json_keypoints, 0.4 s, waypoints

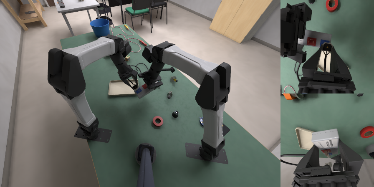R 367 11 918, -8 27 -96, -73 -67 -13, 60. L 302 106 960, -11 -41 -91, -62 74 -26, 29. Camera -87 12 1436, 59 10 -81, 16 -99 0
{"right": {"points": [376.0, -20.8, 1033.5, 395.5, 38.3, 923.4, 337.6, -15.4, 913.1]}, "left": {"points": [315.3, 155.0, 1069.1, 286.8, 124.0, 954.0, 317.5, 87.6, 966.9]}}

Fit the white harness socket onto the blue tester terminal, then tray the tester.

{"right": {"points": [375.9, -21.0, 1033.4, 391.9, 34.9, 922.8, 341.2, -12.1, 913.7]}, "left": {"points": [328.8, 148.4, 1056.6, 295.9, 112.3, 945.2, 320.4, 83.0, 954.4]}}
